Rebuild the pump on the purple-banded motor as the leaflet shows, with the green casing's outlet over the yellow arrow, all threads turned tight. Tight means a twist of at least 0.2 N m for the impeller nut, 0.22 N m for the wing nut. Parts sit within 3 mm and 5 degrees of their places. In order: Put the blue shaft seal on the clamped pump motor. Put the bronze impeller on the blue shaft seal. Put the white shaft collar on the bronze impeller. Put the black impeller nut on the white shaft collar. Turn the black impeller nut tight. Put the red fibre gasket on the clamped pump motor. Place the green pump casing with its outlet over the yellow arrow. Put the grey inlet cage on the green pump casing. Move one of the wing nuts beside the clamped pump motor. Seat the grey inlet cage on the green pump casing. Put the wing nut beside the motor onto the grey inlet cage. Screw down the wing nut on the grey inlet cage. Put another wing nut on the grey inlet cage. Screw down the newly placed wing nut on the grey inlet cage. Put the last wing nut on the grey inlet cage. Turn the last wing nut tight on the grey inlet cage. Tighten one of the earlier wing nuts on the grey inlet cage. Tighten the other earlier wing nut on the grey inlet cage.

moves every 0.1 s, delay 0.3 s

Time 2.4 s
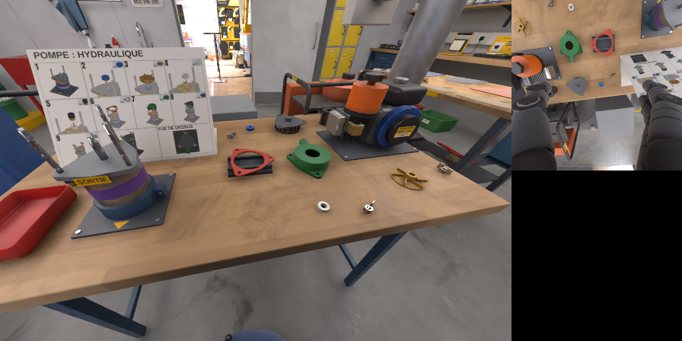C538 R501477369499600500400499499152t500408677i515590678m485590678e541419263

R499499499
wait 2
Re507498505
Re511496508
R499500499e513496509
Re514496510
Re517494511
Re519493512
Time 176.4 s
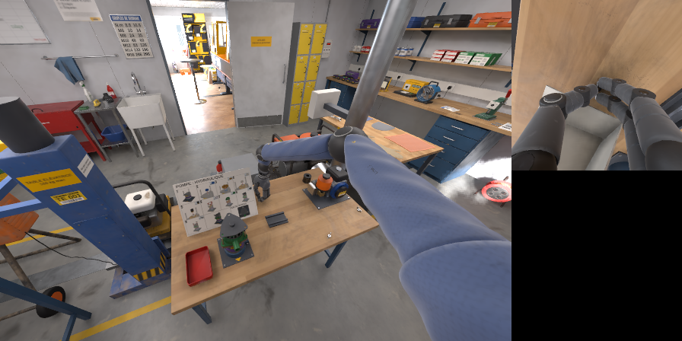C538 R504713438492600497575504433000t500491676i515512677m485510678e572572368

R500486500
R499489499
R499491499
hold
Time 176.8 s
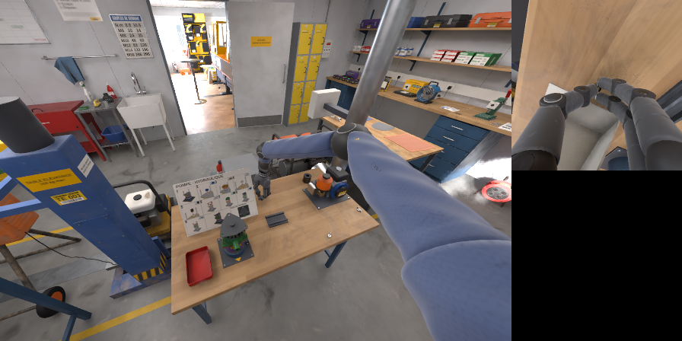C538 R504709438492600497574504433000t500491676i515511677m485510678e574569368

hold
hold
R499488499
R499475499
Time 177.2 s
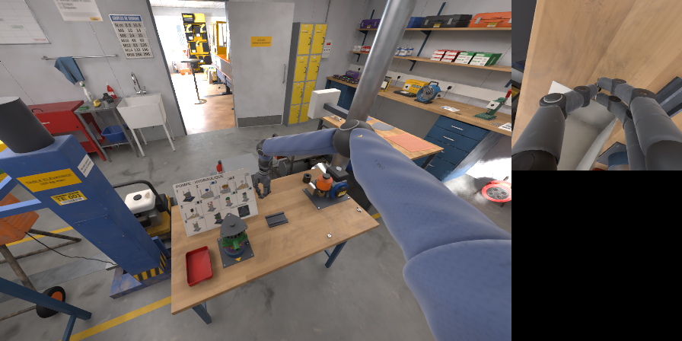C538 R504705439492600497574504433000t500491676i515511677m485510678e574567368

R500458499e505475501
R500447498e506467501
R500438499e506462499
R499436498
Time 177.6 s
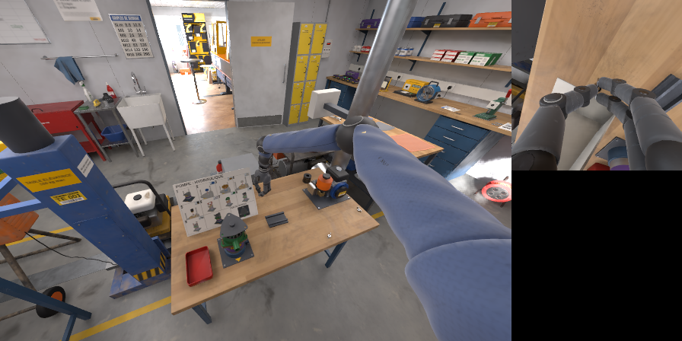C538 R504699438491600497575504433000t500491676i515511677m485510678e576563368

R496436493
R492440485
R486448472
R479460459
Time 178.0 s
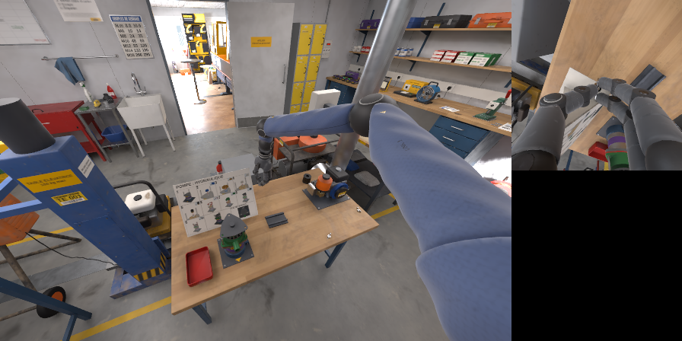C538 R504673438491600498574505433000t500491676i515511677m485510678e581547367

R475476449499499500500
R471488444e505494497
R470497441500499500500e501499499
R470500442500498500500e500501500
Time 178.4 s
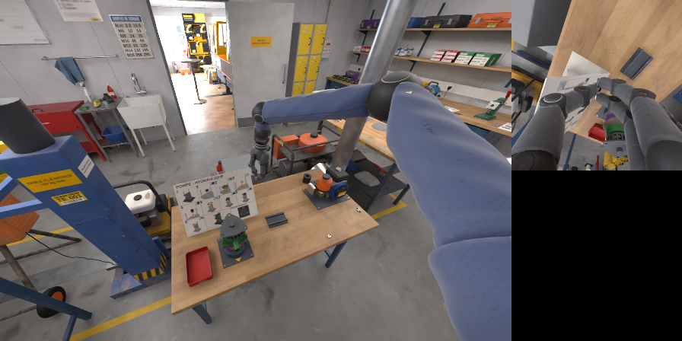C538 R498653425491600498575505434000t500491676i515511677m485510678e587533365

R470501442e496504502
R470501441499499501500e492506503
R471501441499499501500e491504503
R471501441
